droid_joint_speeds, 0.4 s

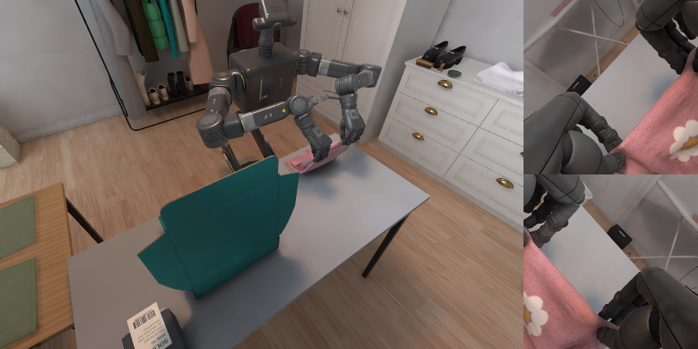R joints 97 38 -78 111 63 -76 56, 531 -79 139, 1 4 -100, 95 31 2, 2, tips 15 32 124, 22 49 125, 2 49 126, -13 47 122, -28 49 109. L joints 95 36 -75 111 61 -80 57, 528 67 141, 1 -4 -100, -95 30 -2, 3, tips 16 -31 124, 21 -48 125, 8 -48 126, -12 -47 121, -28 -49 109. Torso joints 189. Base. Camera 1022 -668 782, -59 39 -71, 56 83 -1

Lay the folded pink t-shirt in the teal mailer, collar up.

[0.19, 0.06, 0.18, 0.25, 0.12, -0.21, 0.14, 1.00, 0.000, 0.000, 0.000, 0.000, 0.000, 0.000, 0.000, 0.000, 0.000, 0.000, 0.000, 0.000, 0.000, 0.000, 0.000, 0.19, 0.04, 0.18, 0.23, 0.14, -0.22, 0.13, 1.00, 0.000, 0.000, 0.000, 0.000, 0.000, 0.000, 0.000, 0.000, 0.000, 0.000, 0.000, 0.000, 0.000, 0.000, 0.000, 0.000, 0.000, 0.000, 0.000]
